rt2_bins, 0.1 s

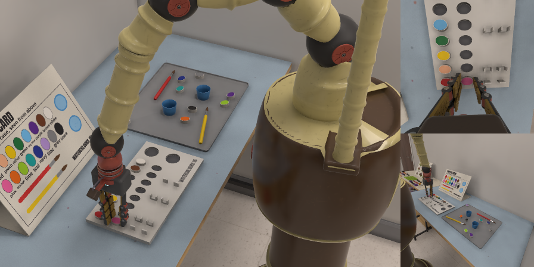R 535 234 36, 0 0 -100, -98 19 0, 30. Base. Camera 63 1256 1284, 17 -74 -65, -97 -23 1

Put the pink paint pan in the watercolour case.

0 128 127 128 128 128 128 173 128 128 128
